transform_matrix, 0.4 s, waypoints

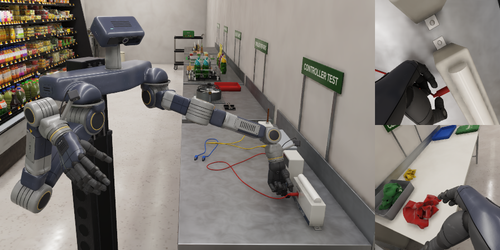R 383 -446 316, 58 52 -63, 59 -80 -11, 96, tips 15 -12 123, 21 106 124, 4 106 125, -13 107 122, -28 104 102. L 708 192 44, 63 -61 -48, 23 -44 87, 9, tips 17 -30 106, 17 -65 108, 6 -43 74, -10 -40 66, -21 -40 59. Base. Camera 982 -1080 706, -47 83 -30, 87 50 1
right matrix: 0.556 0.593 0.583 0.383 0.311 -0.798 0.516 -0.446 0.771 -0.106 -0.628 0.316; gripper: 0.096; thumb: 0.015 -0.012 0.123; index: 0.021 0.106 0.124; middle: 0.004 0.106 0.125; ring: -0.013 0.107 0.122; little: -0.028 0.104 0.102
left matrix: 0.743 0.232 0.629 0.708 0.656 -0.440 -0.613 0.192 0.135 0.867 -0.479 0.044; gripper: 0.009; thumb: 0.017 -0.030 0.106; index: 0.017 -0.065 0.108; middle: 0.006 -0.043 0.074; ring: -0.010 -0.040 0.066; little: -0.021 -0.040 0.059
base: 0.000 0.000 0.000

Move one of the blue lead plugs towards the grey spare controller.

right matrix: 0.554 0.593 0.584 0.383 0.312 -0.798 0.515 -0.446 0.772 -0.104 -0.627 0.317
left matrix: 0.816 0.229 0.530 0.644 0.556 -0.560 -0.615 0.189 0.156 0.797 -0.584 0.080; thumb: 0.017 -0.029 0.107; little: -0.021 -0.039 0.060
